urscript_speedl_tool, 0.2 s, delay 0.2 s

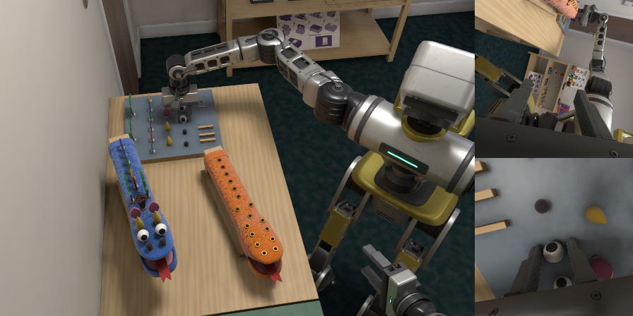R -176 1069 1098, 0 100 -1, -99 0 -16, 34. L 293 905 482, -38 31 88, -11 -95 28, 56. Base. Camera 1107, 0 76 65, 100 -1 0

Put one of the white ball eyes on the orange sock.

speedl(in_tool([0.000, 0.001, -0.009, 0.00, 0.00, 0.00]), a=5) # right
rq_move(255) # right
speedl(in_tool([0.000, 0.000, 0.000, 0.00, 0.00, 0.00]), a=5) # left
rq_move(125) # left
set_base([0.000, 0.000, 0.00])
